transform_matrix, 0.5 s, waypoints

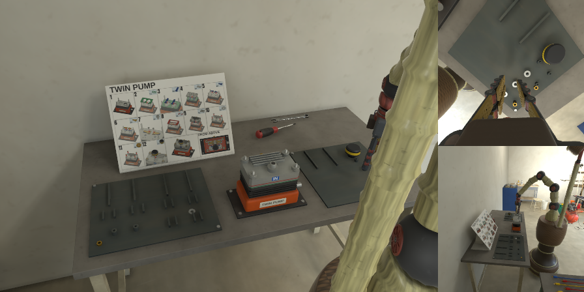R 521 -213 880, 0 2 -100, 81 -58 -1, 29. Base. Camera -275 417 1582, 80 -12 -59, -15 -99 0
matrix: 0.582 0.813 0.000 0.521 0.813 -0.582 0.015 -0.213 0.012 -0.009 -1.000 0.880; gripper: 0.029
base: 0.000 0.000 0.000

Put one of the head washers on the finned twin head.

matrix: 0.618 0.787 -0.001 0.524 0.787 -0.618 0.006 -0.236 0.004 -0.005 -1.000 0.852
